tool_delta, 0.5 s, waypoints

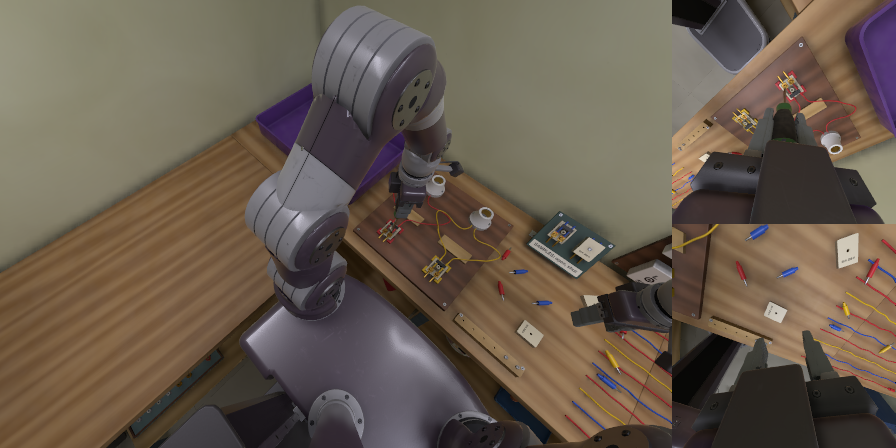R 517 577 93, 1 100 0, 99 -1 -17, 52. L 163 581 365, 0 100 0, 7 0 100, 30. Base. Camera 749, 0 88 48, 100 0 0

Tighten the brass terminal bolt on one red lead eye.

R500500500 L500500508500500500490 B500500500
